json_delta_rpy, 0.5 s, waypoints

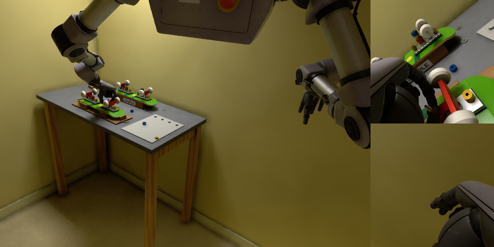R 306 -329 1006, 0 0 -100, 100 0 0, 96, tips 15 -12 123, 26 105 124, 5 106 125, -16 106 122, -40 102 103. L 367 591 847, 5 -1 -100, -96 28 -5, 3, tips 15 -32 108, 22 -57 110, 5 -44 66, -12 -42 59, -28 -39 53. Base. Camera -683 -166 1348, 86 27 -43, 33 -94 8

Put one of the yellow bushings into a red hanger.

{"right": {"position": {"x": -0.1, "y": -0.1, "z": 0.0}, "thumb": {"thumb_x": 0.0, "thumb_y": 0.1, "thumb_z": 0.0}}, "left": {"position": {"x": -0.3, "y": -0.1, "z": -0.1}, "grip": 0.05, "thumb": {"thumb_x": 0.0, "thumb_y": 1.0, "thumb_z": 0.0}, "index": {"index_x": 0.0, "index_y": -1.2, "index_z": 0.1}, "middle": {"middle_x": 0.0, "middle_y": 0.0, "middle_z": 0.1}, "ring": {"ring_x": 0.0, "ring_y": 0.0, "ring_z": 0.1}, "little": {"little_x": 0.0, "little_y": 0.0, "little_z": 0.1}}, "base": {"forward": 0.1, "left": 0.2, "turn_left": 0.0}}
